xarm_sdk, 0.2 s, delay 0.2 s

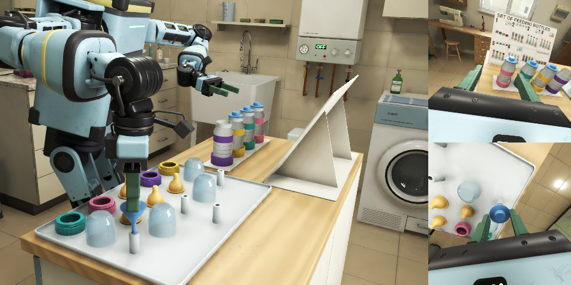R 321 -709 113, -2 -1 -100, 26 -97 1, 42. L 437 117 161, 89 -42 -18, -43 -90 -1, 74. Base. Camera 509 -1300 416, -8 95 -31, 99 10 5
right.set_servo_cartesian([321.4, -709.0, 113.0, 179.7, 1.4, 14.9])
right.set_gripper_position(327)
left.set_servo_cartesian([436.6, 116.6, 161.4, -178.2, -79.6, -27.2])
left.set_gripper_position(572)
base.move(0.0, 0.0, 0.0)

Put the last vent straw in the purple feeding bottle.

right.set_servo_cartesian([321.7, -708.9, 110.7, 179.7, 1.4, 14.9])
right.set_gripper_position(18)
left.set_servo_cartesian([436.7, 116.9, 161.4, -178.2, -79.6, -27.2])
base.move(0.1, 0.0, 0.0)
